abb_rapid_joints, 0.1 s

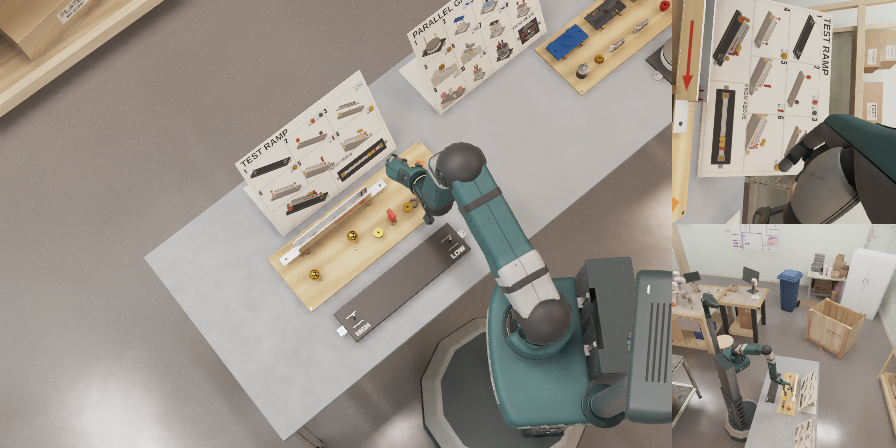R joints 64 63 113 -52 -55, 293 -512 217, -23 -65 -73, 92 -38 5, 28, tips 15 17 124, 16 77 125, 6 44 75. Torso joints 975. Base. Camera 360 371 2363, 6 -32 -95, -100 5 -8
MoveAbsJ [63.6,62.6,112.8,-52.3,-55.0], vmax, fine, tool0;
g_MoveTo 28.2;
Set_thumb [15.2,16.9,124.4];
Set_index [15.5,76.6,125.5];
Set_middle [6.1,43.6,74.6];
Set_torso [975.4];
Set_base [0.0,0.0,0.0];

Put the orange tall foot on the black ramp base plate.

MoveAbsJ [65.9,72.5,104.0,-52.2,-57.0], vmax, fine, tool0;
g_MoveTo 28.1;
Set_thumb [15.2,17.3,124.5];
Set_index [15.7,77.2,125.9];
Set_middle [6.1,43.5,74.2];
Set_base [0.1,0.0,0.0];
